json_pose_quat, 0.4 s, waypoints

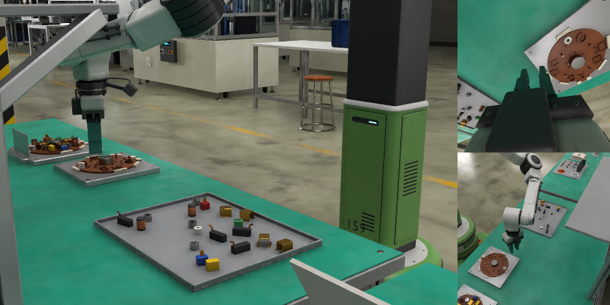R 698 -215 92, 1 0 -100, -45 -90 0, 24. Base. Camera 1264 1003 411, -60 -76 -25, -78 62 -1
{"arm": {"position": [0.698, -0.215, 0.092], "rotation": [0.001, 0.973, -0.229, 0.005], "gripper": 0.024}, "base": [0.000, 0.000, 0.000]}

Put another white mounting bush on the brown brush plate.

{"arm": {"position": [0.699, -0.063, 0.093], "rotation": [0.001, 0.926, -0.378, 0.001]}}
